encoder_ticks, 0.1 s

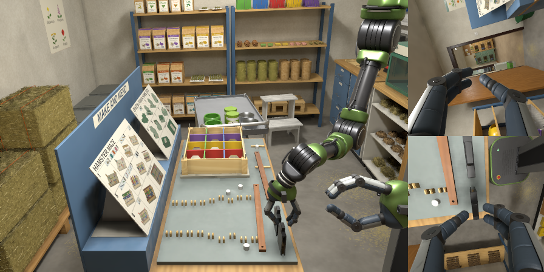R joints -47 21 82 -27 -79 -131, 484 153 996, -8 0 -100, -100 4 8, 25, tips 0 -21 145, 12 20 147, -12 21 147. L joints 60 8 131 40 -99 -57, 478 511 1322, 99 -16 0, 5 33 -94, 12, tips 0 15 145, 12 -14 147, -12 -14 147. Torso joints 781. Base. Camera 716 1053 1710, 2 -91 -40, -100 0 -4
1514,2288,2977,1745,1148,556,25,0,-21,145,12,20,147,-12,21,147,2733,2143,3533,2506,927,1398,12,0,15,145,12,-14,147,-12,-14,147,781,0,0,2048

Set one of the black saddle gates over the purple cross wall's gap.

1514,2287,2960,1744,1164,564,24,0,-21,145,12,21,146,-12,20,147,2733,2143,3533,2506,927,1398,12,0,14,145,12,-14,147,-12,-15,146,781,0,0,2048
